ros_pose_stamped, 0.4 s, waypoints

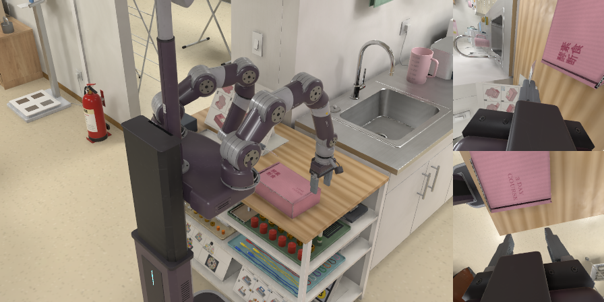R 452 -237 153, -1 0 -100, 100 -5 -1, 66. L 453 84 183, 82 -5 -57, -57 3 -82, 0. Base. Camera -870 -1142 1393, 56 61 -57, 73 -68 -1
right_pose: {position: {x: 0.4520, y: -0.2371, z: 0.1527}, orientation: {x: -0.724, y: -0.689, z: 0.004, w: 0.003}}
right_gripper: {position: 0.0662}
left_pose: {position: {x: 0.4527, y: 0.0843, z: 0.1831}, orientation: {x: -0.608, y: 0.646, z: -0.338, w: 0.315}}
left_gripper: {position: 0.0003}
base: {forward: 0.0000, left: 0.0000, turn_left: 0.000}

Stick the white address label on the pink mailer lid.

right_pose: {position: {x: 0.4519, y: -0.2375, z: 0.1525}, orientation: {x: -0.724, y: -0.689, z: 0.004, w: 0.002}}
left_pose: {position: {x: 0.4191, y: -0.0784, z: 0.1737}, orientation: {x: -0.605, y: 0.648, z: -0.339, w: 0.314}}
left_gripper: {position: 0.0004}
base: {forward: 0.0001, left: 0.0001, turn_left: 0.000}
